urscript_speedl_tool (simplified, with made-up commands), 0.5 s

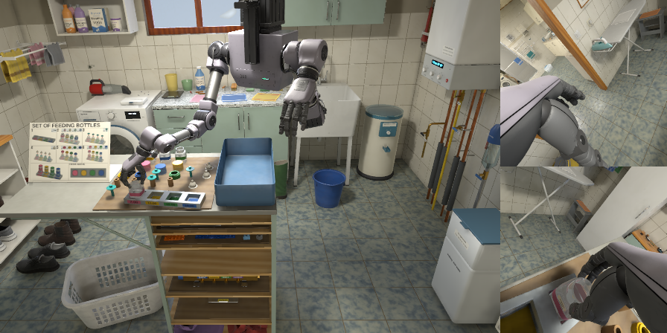R -529 759 1310, -1 100 0, -90 -1 -43, 39, tips 15 19 125, 23 72 126, 5 73 125, -12 43 56, -28 40 51. L 119 379 986, 0 100 0, 51 0 86, 96, tips 15 12 123, 26 -105 124, 5 -106 125, -16 -106 122, -40 -102 103. Base. Camera 851, -1 47 88, 100 3 0

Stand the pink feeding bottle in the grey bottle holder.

right: speedl(in_tool([0.000, 0.000, -0.001, 0.00, 0.00, 0.00]), a=5)
right: rq_move(118)
right: set_thumb([0.003, -0.018, 0.000])
right: set_index([0.002, 0.016, 0.000])
right: set_middle([0.000, 0.016, 0.001])
right: set_ring([0.000, -0.002, 0.006])
right: set_little([0.000, -0.002, 0.004])
left: speedl(in_tool([0.000, 0.000, 0.000, 0.00, 0.00, 0.00]), a=5)
left: rq_move(0)
left: set_thumb([0.000, 0.000, 0.000])
left: set_index([0.000, 0.000, 0.000])
left: set_middle([0.000, 0.000, 0.000])
left: set_ring([0.000, 0.000, 0.000])
left: set_little([0.000, 0.000, 0.000])
set_base([0.000, 0.000, 0.000])
